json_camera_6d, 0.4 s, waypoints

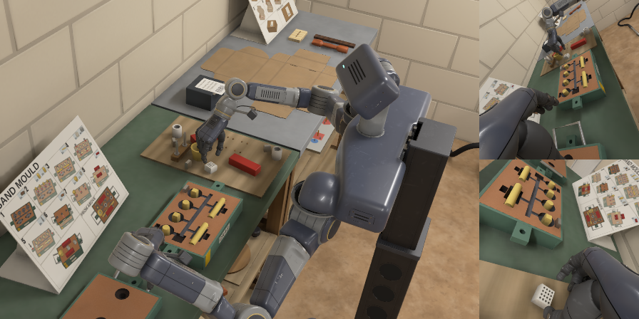R -92 -11 1926, -7 79 61, -68 41 -61, 27, tips 15 18 124, 15 76 125, 7 43 74, -10 40 65, -22 39 59. L -198 241 1374, -5 67 74, -8 74 -67, 96, tips 15 12 123, 21 -106 124, 4 -106 125, -13 -107 122, -28 -104 102. Base. Camera 2109, 7 -79 -61
{"right": {"position": [-0.092, -0.011, 1.926], "rotation": [0.730, 0.455, -0.510, -0.680, 0.409, -0.609], "gripper": 0.027, "thumb": [0.015, 0.018, 0.124], "index": [0.015, 0.076, 0.125], "middle": [0.007, 0.043, 0.074], "ring": [-0.010, 0.040, 0.065], "little": [-0.022, 0.039, 0.059]}, "left": {"position": [-0.198, 0.241, 1.374], "rotation": [0.995, 0.094, -0.018, -0.082, 0.737, -0.671], "gripper": 0.096, "thumb": [0.015, 0.012, 0.123], "index": [0.021, -0.106, 0.124], "middle": [0.004, -0.106, 0.125], "ring": [-0.013, -0.107, 0.122], "little": [-0.028, -0.104, 0.102]}, "base": [0.000, 0.000, 0.000]}

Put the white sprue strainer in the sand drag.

{"right": {"position": [-0.094, 0.015, 1.945], "rotation": [0.730, 0.456, -0.508, -0.680, 0.416, -0.603], "gripper": 0.027, "thumb": [0.015, 0.018, 0.124], "index": [0.015, 0.076, 0.125], "middle": [0.006, 0.044, 0.073], "ring": [-0.010, 0.040, 0.065], "little": [-0.021, 0.039, 0.059]}, "left": {"position": [-0.198, 0.241, 1.373], "rotation": [0.995, 0.094, -0.018, -0.082, 0.737, -0.671], "gripper": 0.096, "thumb": [0.015, 0.012, 0.123], "index": [0.021, -0.106, 0.124], "middle": [0.004, -0.106, 0.125], "ring": [-0.013, -0.107, 0.122], "little": [-0.028, -0.104, 0.102]}, "base": [0.000, 0.000, 0.000]}
